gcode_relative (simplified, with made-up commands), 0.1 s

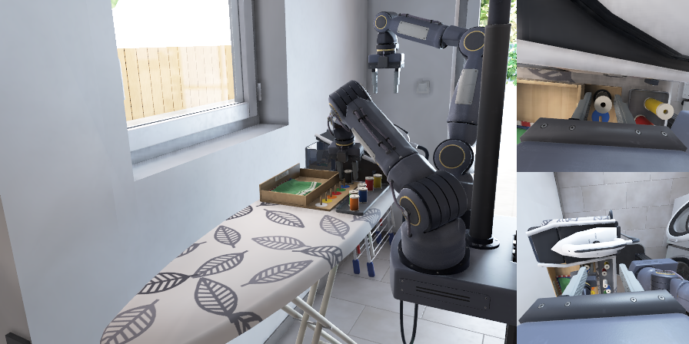R 323 -395 1245, 0 0 -100, -100 -1 0, 60. L 416 -280 958, -1 -26 -97, -100 0 1, 41. Base. Camera -86 1187 1399, 49 -83 -26, -87 -50 -5

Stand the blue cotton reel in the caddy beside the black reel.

T2 G91 G1 X-0.1 Y-0.1 Z3.0
